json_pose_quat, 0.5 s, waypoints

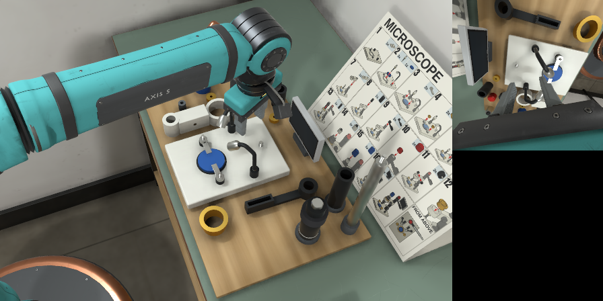R 612 270 161, 0 9 -100, -79 -61 -5, 45. Camera 488 -284 864, 8 57 -82, 99 -14 -1
{"arm": {"position": [0.612, 0.270, 0.161], "rotation": [0.038, -0.898, 0.438, 0.021], "gripper": 0.045}}

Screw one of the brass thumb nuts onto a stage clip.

{"arm": {"position": [0.692, 0.375, 0.065], "rotation": [0.002, -0.940, 0.340, 0.000]}}
